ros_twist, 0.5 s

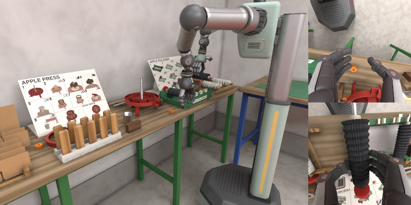R 403 -185 173, 7 19 -98, 34 92 20, 47, tips 0 -34 145, 23 31 146, 0 31 146, -23 31 146. L 355 283 103, 0 0 -100, 23 97 0, 40, tips 0 30 145, 23 -28 146, 0 -28 147, -23 -28 146. Base. Camera 41 1343 499, 41 -85 -34, -90 -43 -1

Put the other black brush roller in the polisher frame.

right_twist: {linear: {x: 0.049, y: 0.225, z: -0.022}, angular: {x: 0.28, y: -0.10, z: 0.04}}
right_gripper: {position: 0.032}
right_thumb: {thumb_x: 0.000, thumb_y: 0.000, thumb_z: 0.000}
right_index: {index_x: 0.000, index_y: 0.000, index_z: 0.000}
right_middle: {middle_x: 0.000, middle_y: 0.000, middle_z: 0.000}
right_ring: {ring_x: 0.000, ring_y: 0.000, ring_z: 0.000}
left_twist: {linear: {x: 0.000, y: 0.001, z: 0.000}, angular: {x: 0.00, y: 0.00, z: 0.00}}
left_gripper: {position: 0.041}
left_thumb: {thumb_x: 0.000, thumb_y: 0.000, thumb_z: 0.000}
left_index: {index_x: 0.000, index_y: 0.000, index_z: 0.000}
left_middle: {middle_x: 0.000, middle_y: 0.000, middle_z: 0.000}
left_ring: {ring_x: 0.000, ring_y: 0.000, ring_z: 0.000}
cmd_vel: {linear: {x: 0.000, y: 0.000}, angular: {z: 0.000}}
